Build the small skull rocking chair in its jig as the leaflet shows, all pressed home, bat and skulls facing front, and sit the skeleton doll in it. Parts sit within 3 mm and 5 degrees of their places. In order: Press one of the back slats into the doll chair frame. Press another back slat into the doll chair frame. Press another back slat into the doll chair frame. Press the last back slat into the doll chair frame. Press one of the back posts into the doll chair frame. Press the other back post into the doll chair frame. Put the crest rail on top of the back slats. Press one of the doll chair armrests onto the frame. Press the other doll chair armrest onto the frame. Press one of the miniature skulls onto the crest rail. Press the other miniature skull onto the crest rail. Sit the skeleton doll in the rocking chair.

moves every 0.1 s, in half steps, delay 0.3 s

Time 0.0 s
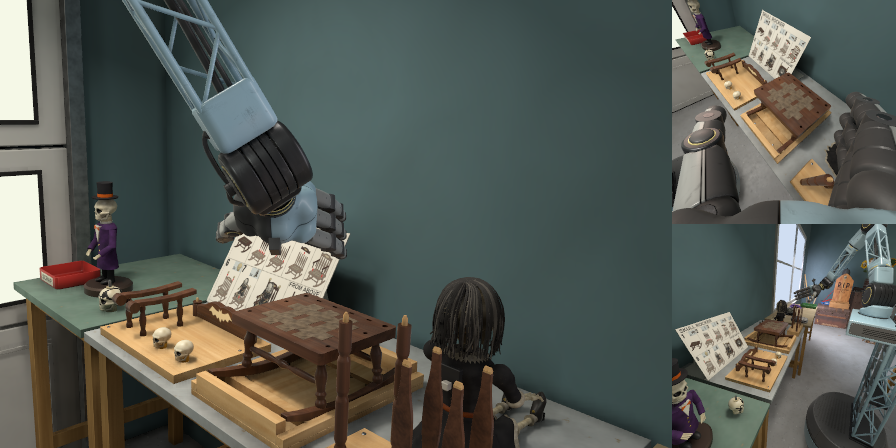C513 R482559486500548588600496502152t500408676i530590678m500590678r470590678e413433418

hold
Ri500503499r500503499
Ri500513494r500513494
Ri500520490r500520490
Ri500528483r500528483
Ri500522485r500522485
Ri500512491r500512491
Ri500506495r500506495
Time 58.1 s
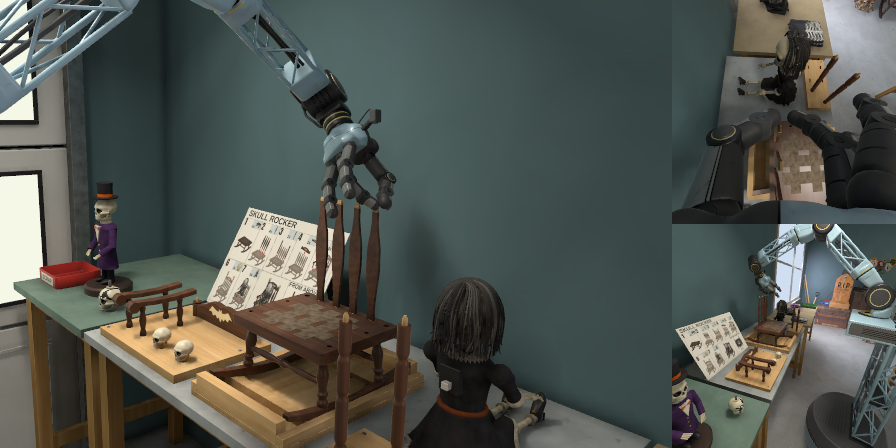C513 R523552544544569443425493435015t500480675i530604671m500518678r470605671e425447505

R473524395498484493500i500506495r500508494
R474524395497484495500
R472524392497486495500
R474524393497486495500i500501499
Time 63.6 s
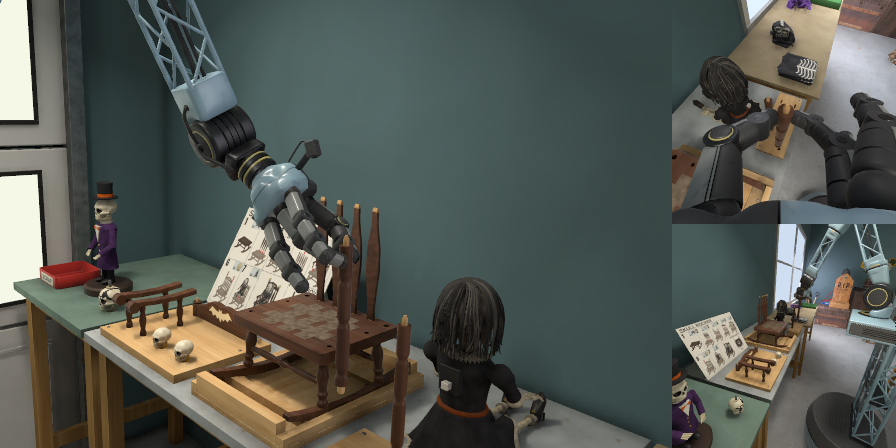C513 R504558476571558460453497412013t500482675i530595676m500517677r470595676e398421476

R473494603e508508529
R473500603
R473502603
R473500604
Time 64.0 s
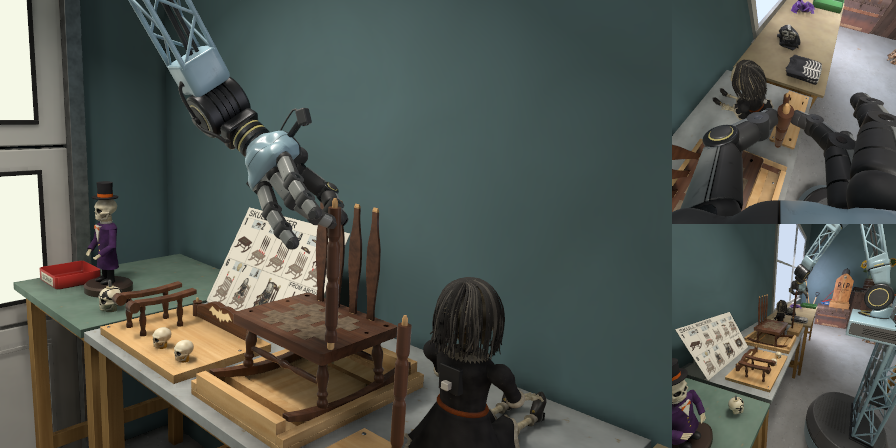C513 R499552496571558460453497412013t500482675i530595676m500517677r470595676e394420480

R473500604
R473500603
R473502603
R471502602
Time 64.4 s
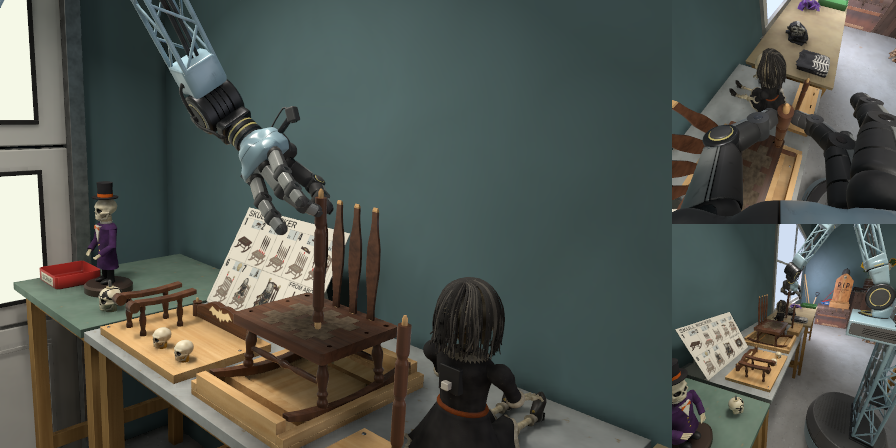C513 R493552519571558460453497412013t500482675i530595676m500517677r470595676e397423489

R469502601
R467502601
R468506599501502498500
R476512593
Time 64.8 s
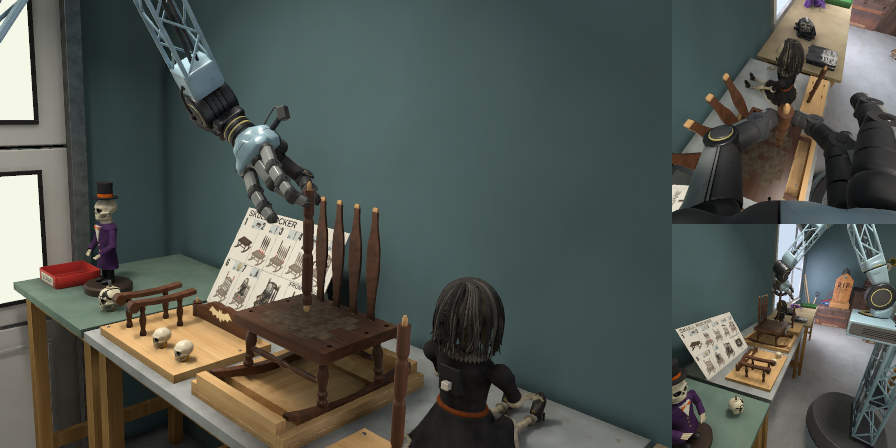C513 R487552541571558460453496412013t500482675i530595676m500517677r470595676e399428500

R486518579
R497522553
R508524529
R509516511
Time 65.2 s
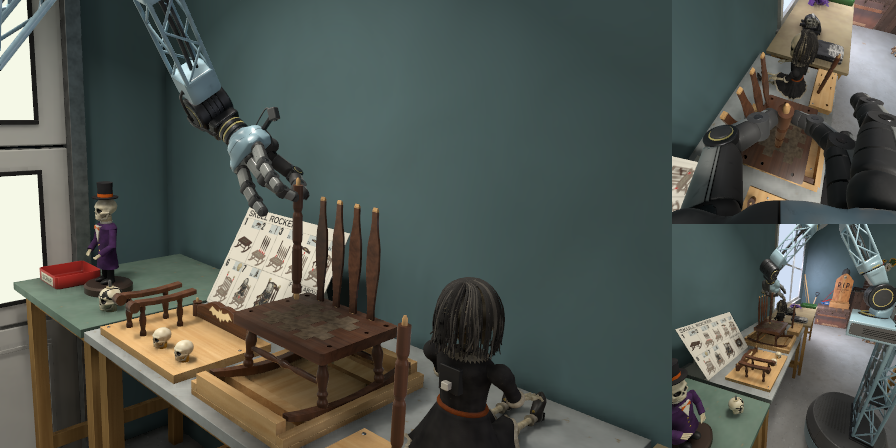C513 R482555561571557459452497413013t500482675i530595676m500517677r470595676e402435512

hold
hold
hold
hold
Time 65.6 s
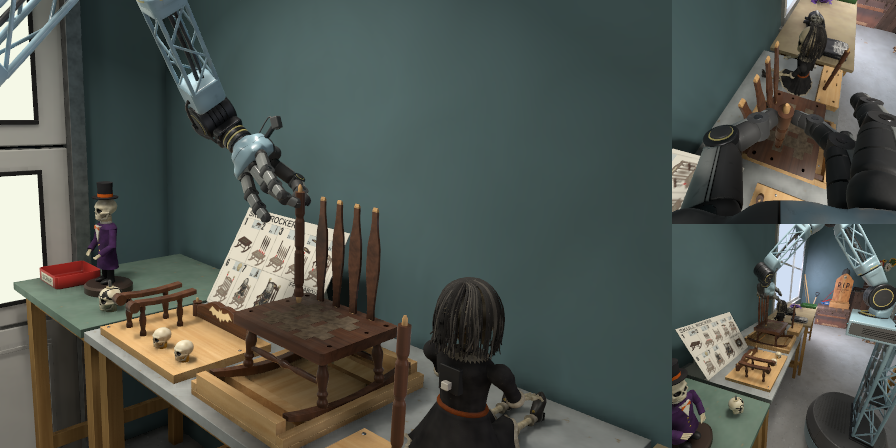C513 R483558565571557459452497412013t500482675i530595676m500517677r470595676e404439515

R504500516
R506502531499500502500
R510504546
R513502551
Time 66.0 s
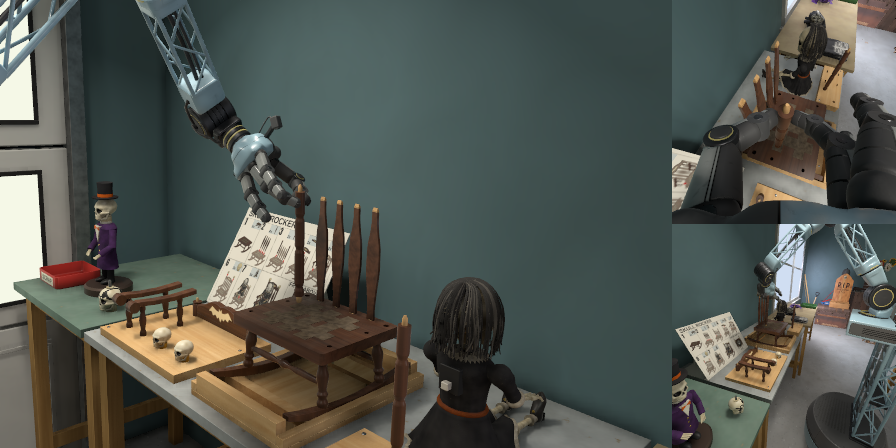C513 R483558566571557459452497412013t500482675i530595676m500517677r470595676e404439516

R512502553
R512502553
R510502544
R508500531499500502500
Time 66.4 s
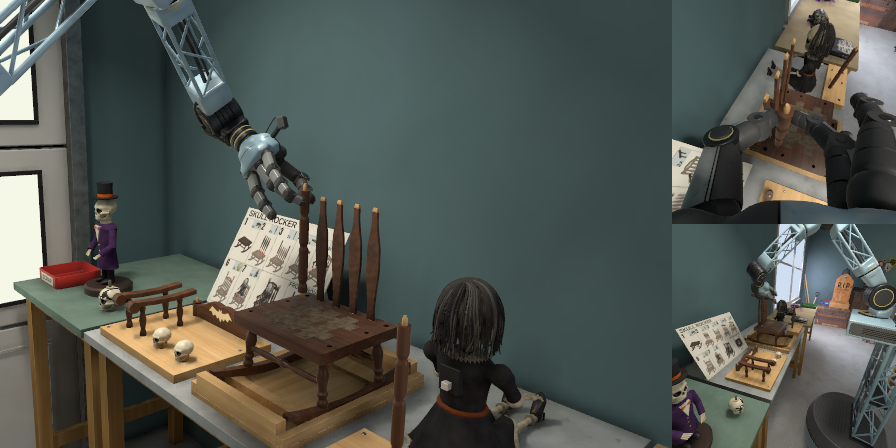C513 R485559577571557459452496413013t500482675i530595676m500517677r470595676e407445522

R504502516
R500508506
R500510500501498498500
R500508500
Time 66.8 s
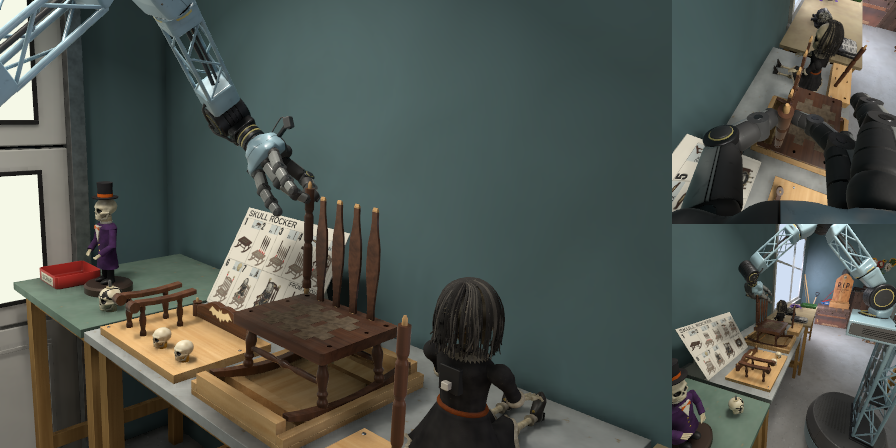C513 R487559584570558458452495413013t500482675i530595676m500517677r470595676e409449526

R500508500
R500508500
hold
hold
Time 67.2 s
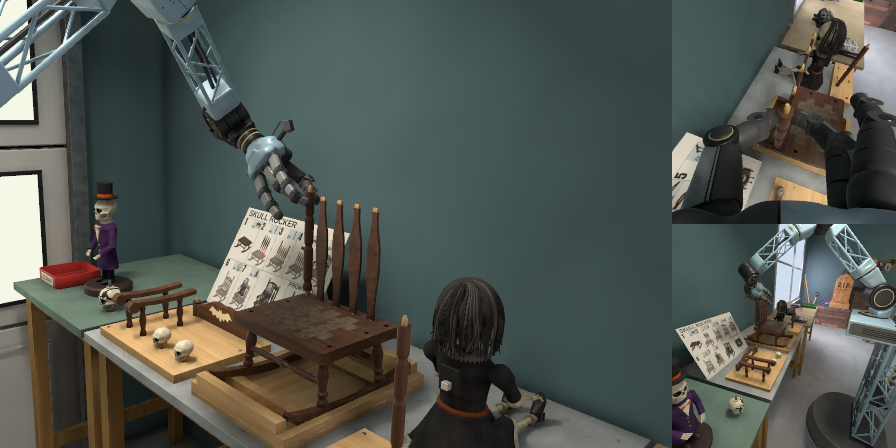C513 R487562585571558459452496412013t500482675i530595676m500517677r470595676e409450527

hold
Rt500529485m500453470
R500502500
R501510498
R501518498
R502522499
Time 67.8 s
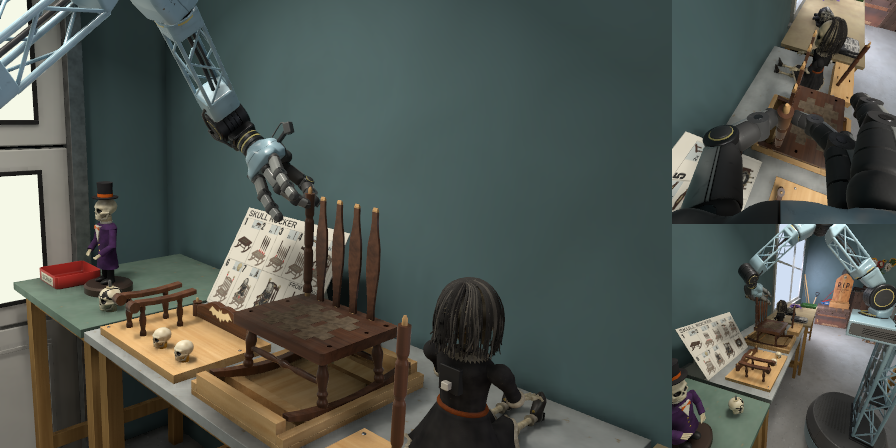C513 R487562585571558459452496412013t500482675i530595676m500517677r470595676e409450527

R503522497
R505520497
Rt500530484m500454471
R503520497
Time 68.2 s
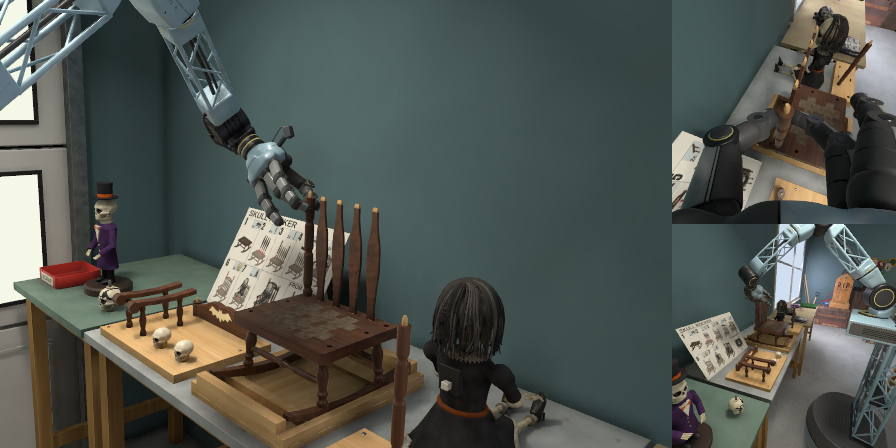C513 R487565584571557459452496412012t500482674i530595676m500517677r470595676e410452528

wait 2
R501512498
R498504499
R500498500
R500496500
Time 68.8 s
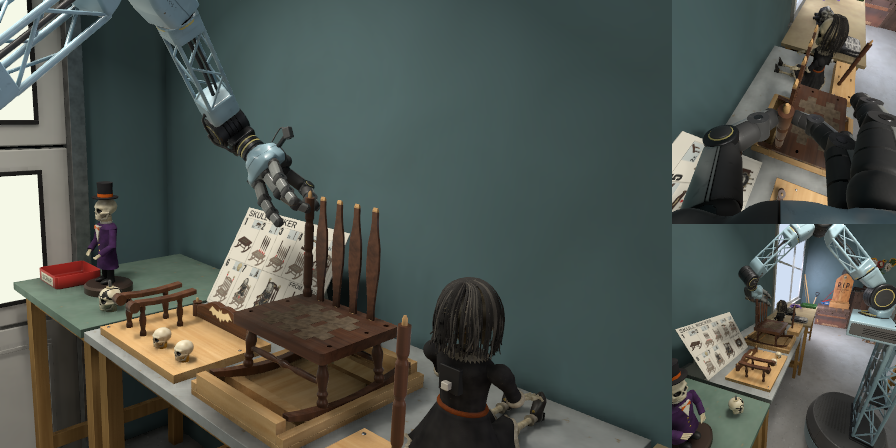C513 R487565584571557459452496412012t500482674i530595676m500518677r470595676e410452528

R500494500
hold
hold
hold
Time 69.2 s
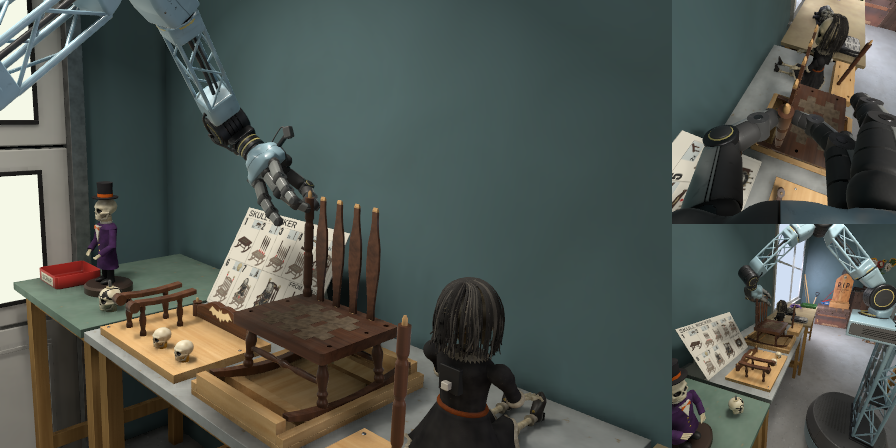C513 R487564584570558459452495412012t500482674i530595676m500518677r470595676e410451528

R498500499t500516494m500474489
R498504499t500500499m500499500
Rt500499500m500501500
R500502500
R498492501t500500499
R493478502m500500499
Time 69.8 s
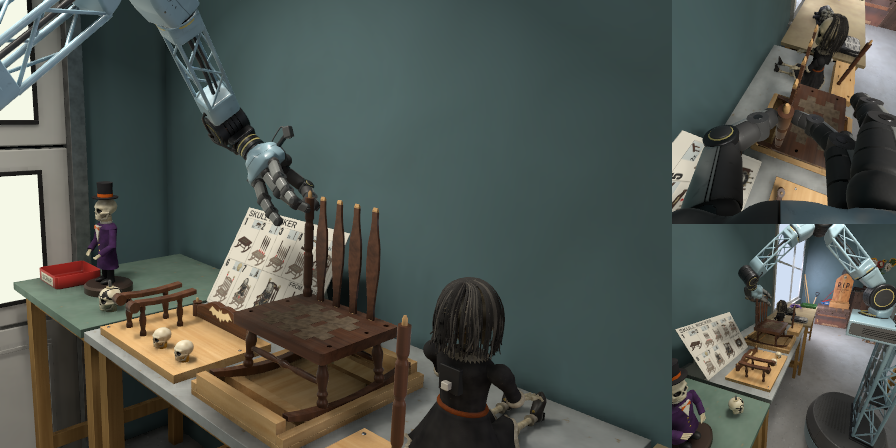C513 R487564584571557459452496412016t500480675i530595676m500519678r470595676e410451528

R488456505t500496500i500502499m500504500r500502499
R483438501t500490501i500515492m500509500r500514493
R485440473t500490501i500520488r500520489
R491450435t500493501i500520487m500505500r500517490
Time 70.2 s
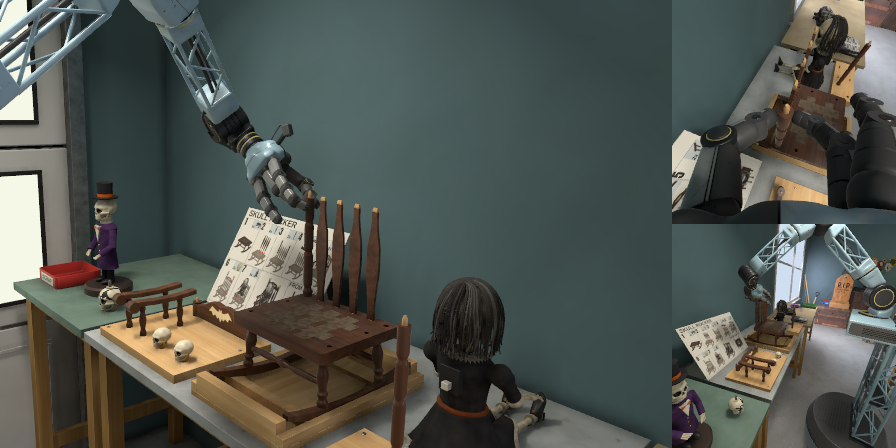C513 R486561585571557459452496412018t500479674i530595676m500520677r470595676e408449527

R501472407i500516489r500515489
R507488396i500511492r500512491
R511498395499502502500i500507495r500509493
R515500394499504502500
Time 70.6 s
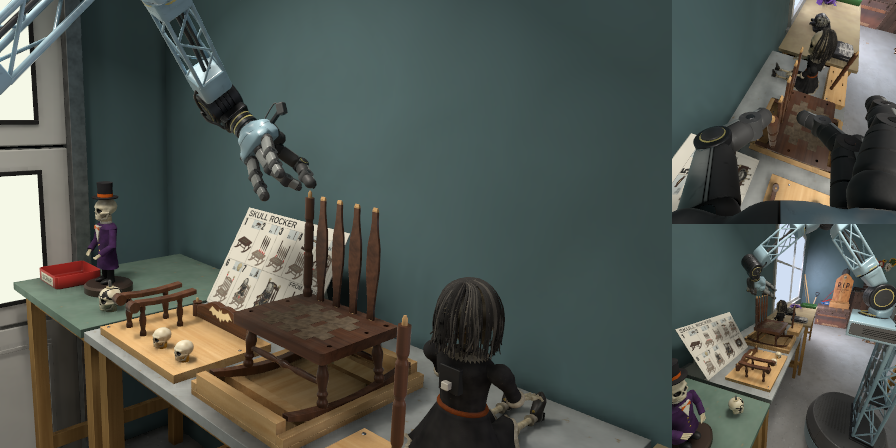C513 R484550576571558459453496412035t500470675i530615664m500528678r470613666e403438516

R522504394501506502500r500501499
R529508398501506502500i500501499r500502498
R536512402501508502500
R542516404501510502500
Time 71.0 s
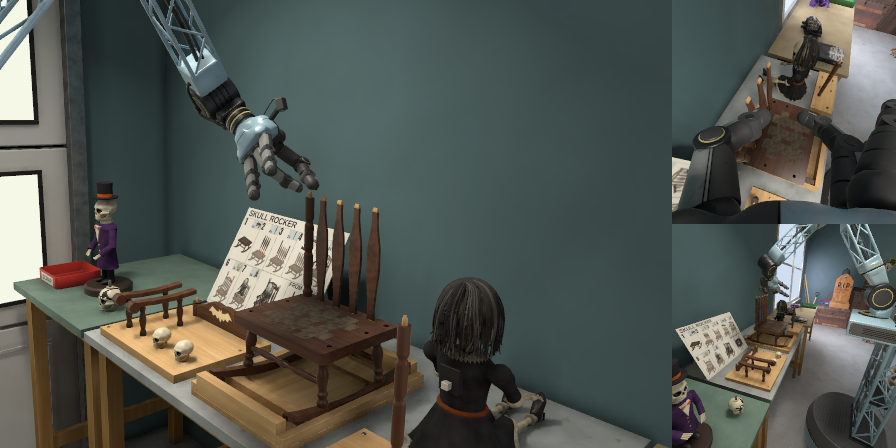C513 R486549553570558458451496413036t500470676i530624658m500529678r470623659e400430503

R547520407503510505500
R551520408503512505500
R553520409503512505500
R553522409503512505500
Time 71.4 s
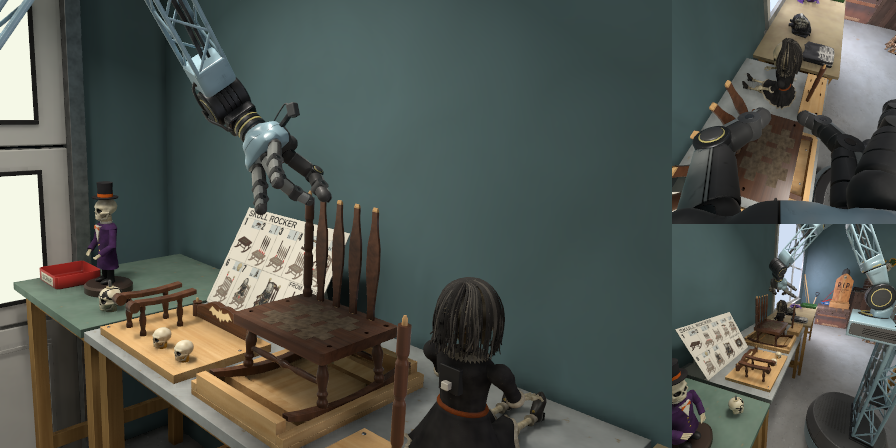C513 R494552532566560455446496416036t500470676i530624657m500529678r470623659e402428495

R552522411503512503500
R552522411503512503500
R552522411503512505500
R553522409503512505500
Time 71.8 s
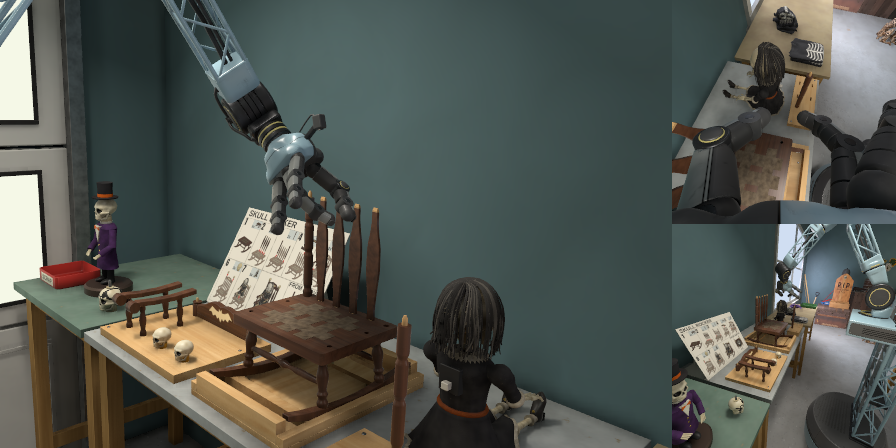C513 R505557512560563451439496421036t500470676i530624657m500529678r470623659e408429490

R553520409505510504500
R552522411503510503500
R552528413503512503500
R547540422503510503500
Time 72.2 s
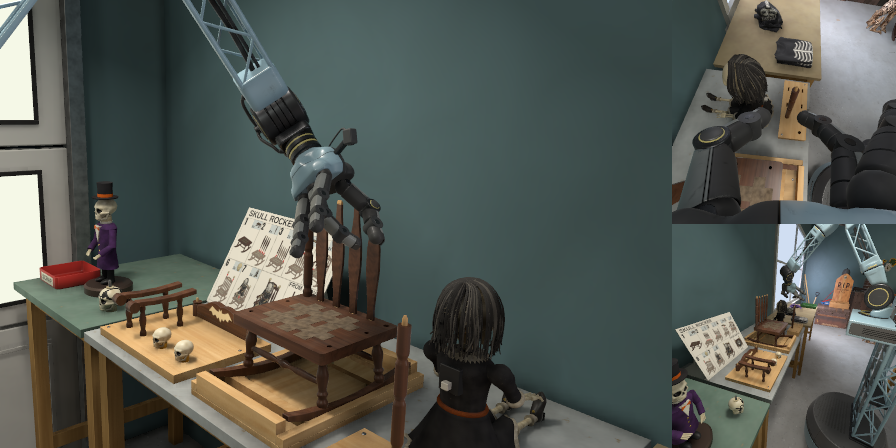C513 R517562492553566447432496427036t500470676i530624657m500529678r470623659e415431483

R533564443501508502500
R517586469502504501500
R507590491
R500578500
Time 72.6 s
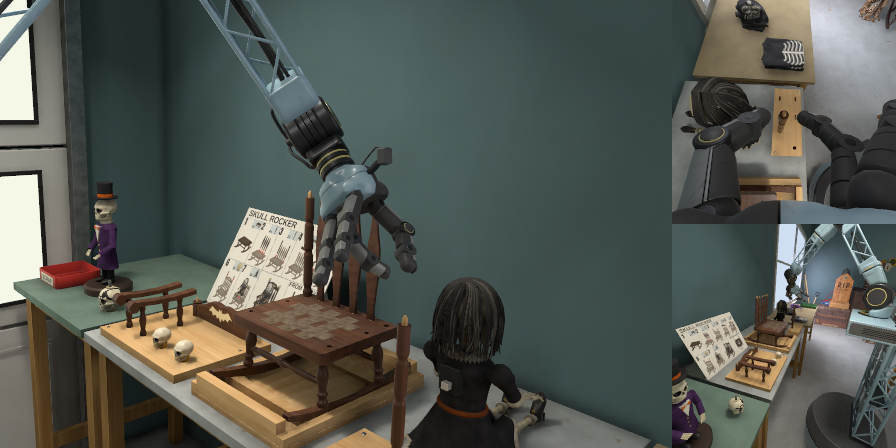C513 R527570474547569445427496432036t500470676i530624657m500529678r470623659e425437480

R498560501
R498544501e524526505
R499522502
hold
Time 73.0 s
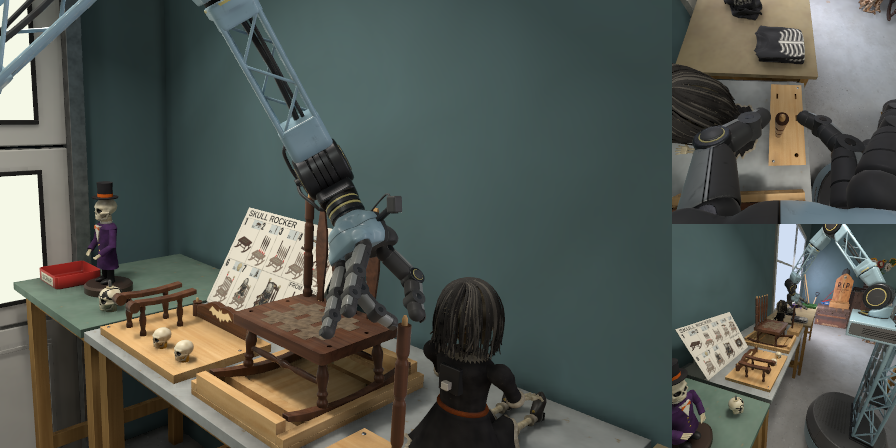C513 R528588471546569445426496433036t500470676i530624657m500529678r470623659e434447483

hold
hold
hold
Rt500501500m500499500r500502498
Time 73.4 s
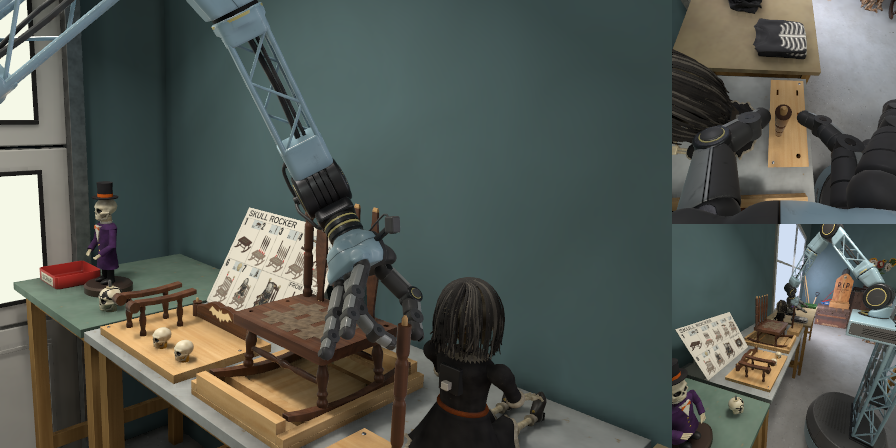C513 R528592472546569445426496433036t500470676i530624657m500529678r470623659e436448483

R502498501t500504500m500496500
hold
Rt500504500m500496500
Rt500504500m500496500
Rt500504500m500496500
Rt500504500m500496500
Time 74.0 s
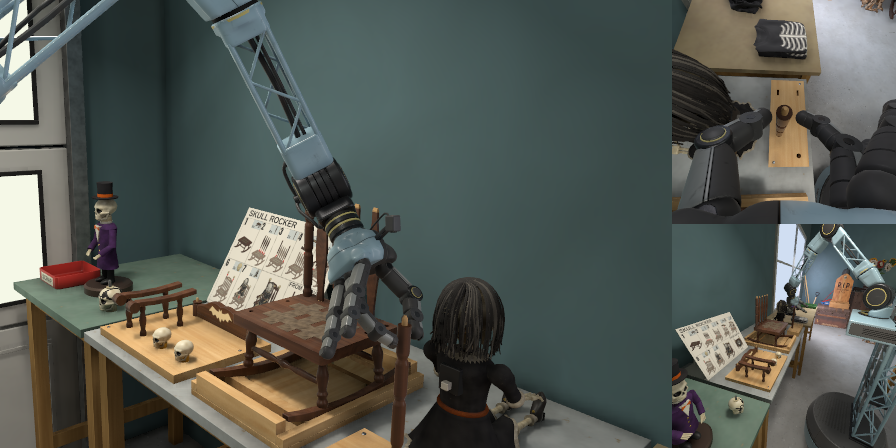C513 R529592472546569445426496433029t500473676i530624657m500525678r470622659e436448483

Rt500504500m500496500
Rt500504500m500496500
Rt500504500m500496500
Rt500505498i500499501m500492497r500502498
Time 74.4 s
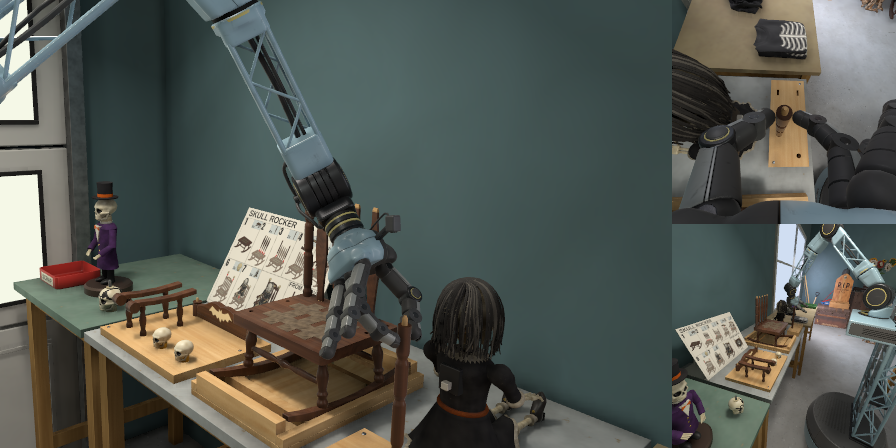C513 R529592472546569445426496433021t500477675i530624657m500521678r470622659e436448483

Rt500516493i500494505m500473488r500499501
Rt500527486i500493506m500458475r500496504
Rt500530484i500492506m500455472r500492506
R500496500t500531484i500492506m500454472r500491507
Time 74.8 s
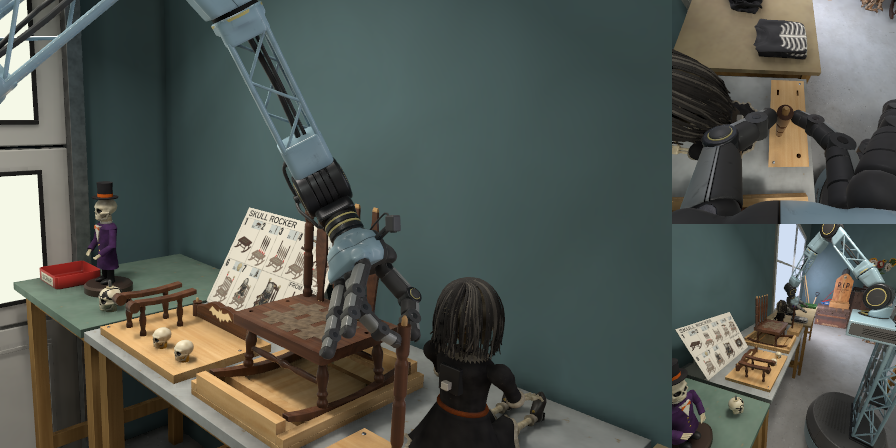C513 R529592472546569445426496433016t500479675i530624658m500519678r470622660e436448483

R500480500i500492506r500492506
R500462500i500492505r500492505
R499442498i500492505r500495503
R499426498i500492505r500496503
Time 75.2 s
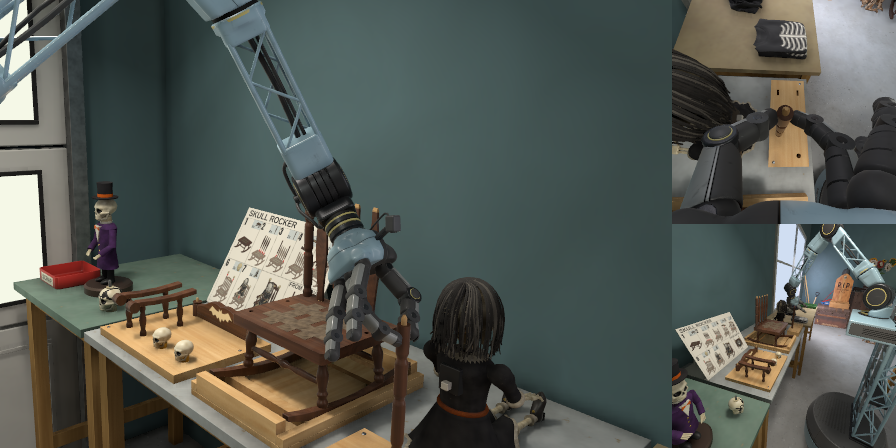C513 R529591472546569445426496433013t500481674i530614665m500517677r470613666e435447483

R500410500i500492505r500494503
R499400502i500492505r500495503
R501398513t500530485i500494503r500499500
R501404527r500498501
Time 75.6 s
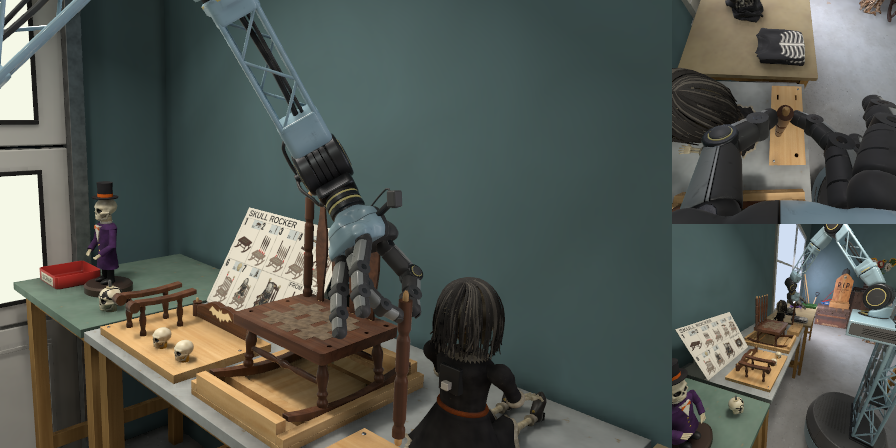C513 R529577471547569445426496433013t500481674i530605671m500517677r470607671e427439479

R501426556
R500452581i500498501r500496502
R500478596
R500494602
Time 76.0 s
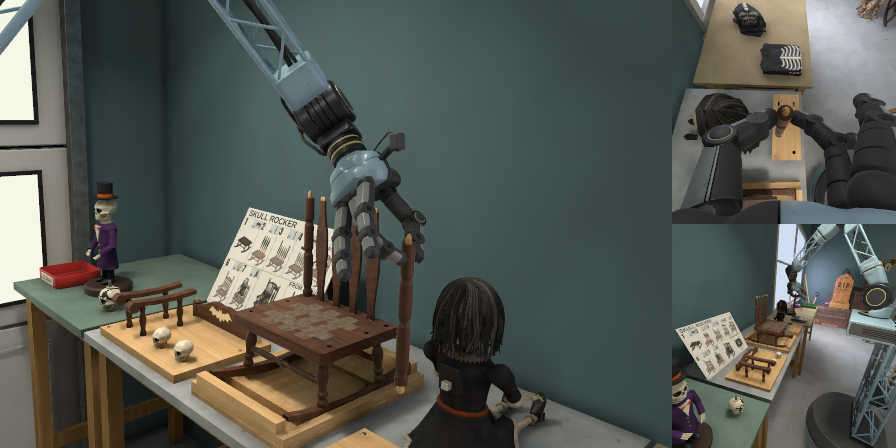C513 R529556476546570445426496433013t500481674i530597675m500517677r470602673e417431477

R500500604i500498500r500497501
R500502604
R500504604
R501504600r500497501
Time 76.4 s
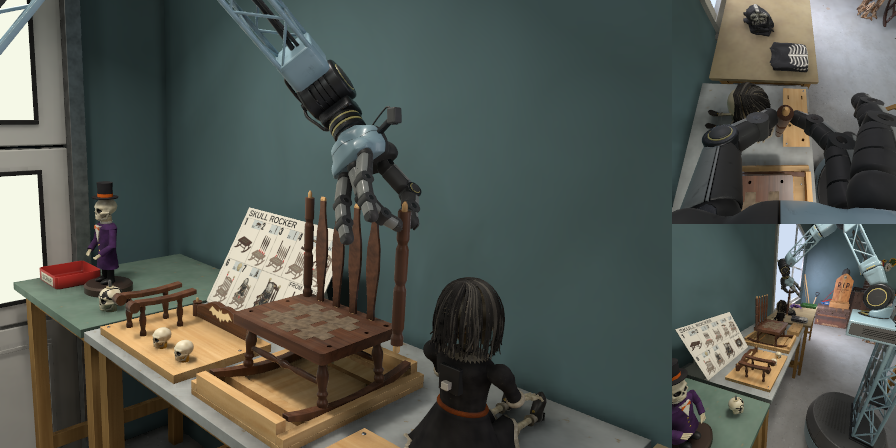C513 R529552497546570445426496433013t500481674i530596676m500517677r470599675e420435485

R506510591
R509518577
R513524551
R513524529
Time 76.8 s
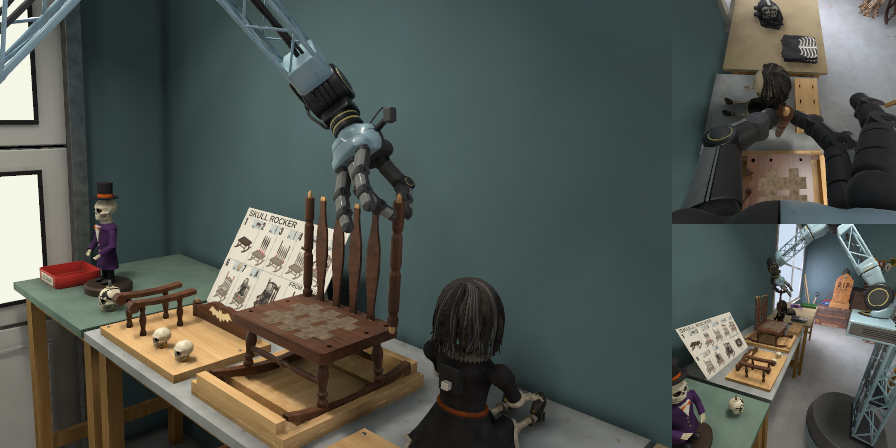C513 R529553519546569445426496433013t500481674i530594676m500517677r470595676e424442495

R508514508
hold
hold
hold
